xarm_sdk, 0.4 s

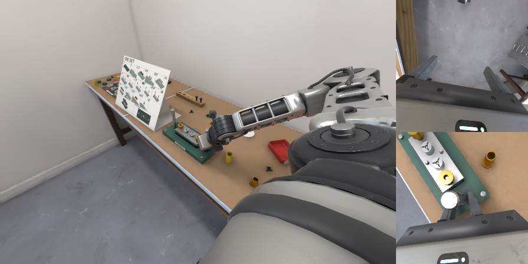R 372 -393 822, 46 -20 -86, -39 -92 0, 28. L 449 187 1144, 0 0 -100, 0 100 0, 110. Base. Head -46 40. Camera 99 -61 1265, 53 -55 -64, -72 -70 0
right.set_servo_cartesian([371.9, -393.3, 822.0, 179.8, -30.3, -22.6])
right.set_gripper_position(216)
left.set_servo_cartesian([449.5, 187.1, 1143.5, -179.9, 0.1, -179.9])
left.set_gripper_position(850)
base.move(0.0, 0.0, 0.0)
head.move(-45.8, 40.1)

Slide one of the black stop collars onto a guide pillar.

right.set_servo_cartesian([372.0, -393.4, 820.0, 180.0, -29.8, -22.8])
right.set_gripper_position(332)
left.set_servo_cartesian([449.5, 186.7, 1143.6, -180.0, 0.0, -179.9])
base.move(0.1, 0.0, 0.0)
